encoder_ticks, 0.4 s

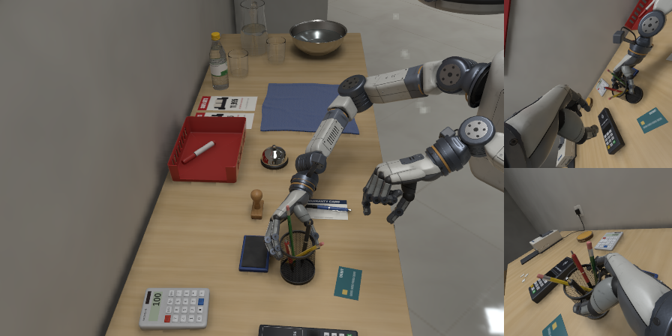R joints 25 63 -44 92 101 -11 29, 532 -221 76, 32 79 -52, 94 -34 5, 73, tips 15 4 125, 21 92 126, 4 93 125, -13 89 122, -28 90 109. L joints 94 21 -84 116 44 -73 44, 453 -77 241, 47 5 -88, -59 77 -26, 19, tips 15 -23 125, 15 -70 126, 6 -44 74, -10 -40 66, -21 -39 60. Torso joints 646. Camera 1027 299 888, -46 -63 -63, -78 63 -5
2330,2765,1550,3094,3195,1927,2379,73,15,4,125,21,92,126,4,93,125,-13,89,122,-28,90,109,3117,2284,1093,3372,2544,1217,2554,19,15,-23,125,15,-70,126,6,-44,74,-10,-40,66,-21,-39,60,646

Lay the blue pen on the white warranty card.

2357,2797,1528,3116,3161,1930,2448,59,16,28,123,20,79,126,4,86,125,-13,87,122,-28,91,109,3117,2284,1093,3372,2544,1217,2554,19,15,-24,125,15,-70,126,6,-44,74,-10,-40,66,-21,-39,59,646
